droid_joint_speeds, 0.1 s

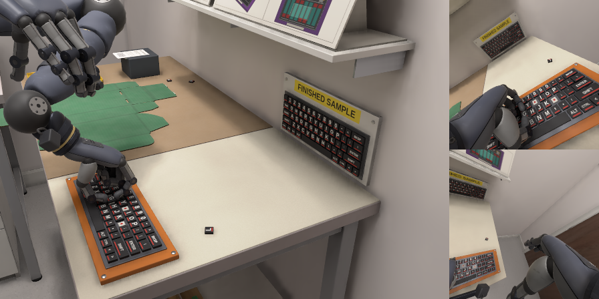R joints 109 13 -81 96 -107 97 -99, 517 35 313, 0 0 -100, 100 0 0, 96, tips 15 -12 123, 21 106 124, 4 106 125, -13 107 122, -28 104 102. L joints 88 38 -112 123 45 -95 141, 473 169 20, 11 -9 -99, -69 -73 -1, 4, tips 18 -33 106, 19 -59 108, 7 -45 64, -10 -42 57, -22 -41 52. Torso joints 680. Base. Camera 891 -382 485, -29 83 -47, 95 32 0

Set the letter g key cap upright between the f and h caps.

[0.00, -0.01, 0.00, 0.00, 0.00, 0.00, 0.00, 0.00, 0.000, 0.000, 0.000, 0.000, 0.000, 0.000, 0.000, 0.000, 0.000, 0.000, 0.000, 0.000, 0.000, 0.000, 0.000, 0.00, 0.04, -0.01, 0.01, 0.00, 0.06, -0.06, 1.00, 0.000, 0.000, 0.000, 0.000, 0.000, 0.000, 0.000, 0.000, 0.000, 0.000, 0.000, 0.000, 0.000, 0.000, 0.000, 0.000, 0.000, 0.000, 0.00]
